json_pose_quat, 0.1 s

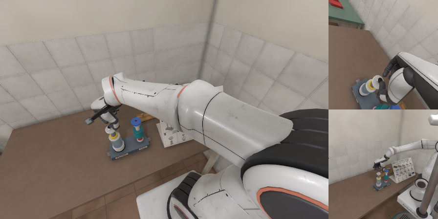R 474 206 236, 0 0 -100, 87 49 0, 7, tips 24 46 154, 25 86 157, 9 61 105, -14 57 94, -30 55 84. Base. Camera 15 125 737, 64 -28 -71, -40 -92 0
{"arm": {"position": [0.474, 0.206, 0.236], "rotation": [0.001, 0.505, 0.863, 0.000], "gripper": 0.007, "thumb": [0.024, 0.046, 0.154], "index": [0.025, 0.086, 0.157], "middle": [0.009, 0.061, 0.105], "ring": [-0.014, 0.057, 0.094], "little": [-0.030, 0.055, 0.084]}, "base": [0.000, 0.000, 0.000]}

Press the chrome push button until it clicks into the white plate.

{"arm": {"rotation": [0.000, 0.505, 0.863, -0.001], "gripper": 0.003, "thumb": [0.024, 0.048, 0.154], "index": [0.025, 0.081, 0.157], "middle": [0.009, 0.062, 0.105], "little": [-0.030, 0.055, 0.085]}}
